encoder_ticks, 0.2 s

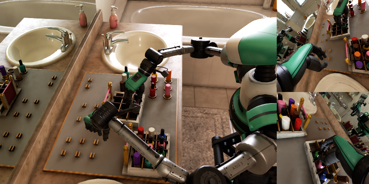R joints 70 50 -56 111 69 -66 12, 533 -102 101, 4 5 -100, 74 67 7, 23, tips 15 28 124, 24 66 126, 6 65 125, -10 39 65, -21 39 60. L joints 95 47 -64 78 101 -79 -30, 600 197 204, 0 -1 -100, -50 87 -1, 14, tips 15 -32 124, 24 -61 125, 6 -61 126, -10 -40 66, -21 -40 59. Torso joints 211. Base. Camera 391 873 972, 10 -76 -64, -99 -12 -1
2849,2620,1416,3311,2837,1294,2179,23,15,28,124,24,66,126,6,65,125,-10,39,65,-21,39,60,3129,2582,1321,2931,3193,1148,1709,14,15,-32,124,24,-61,125,6,-61,126,-10,-40,66,-21,-40,59,211,0,0,2048

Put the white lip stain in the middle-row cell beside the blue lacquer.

2875,2625,1439,3297,2875,1265,2158,31,15,22,124,24,71,126,6,71,125,-10,40,66,-21,39,60,3129,2582,1321,2931,3193,1148,1709,14,15,-32,124,24,-61,125,6,-61,126,-10,-40,65,-22,-40,58,211,0,0,2048
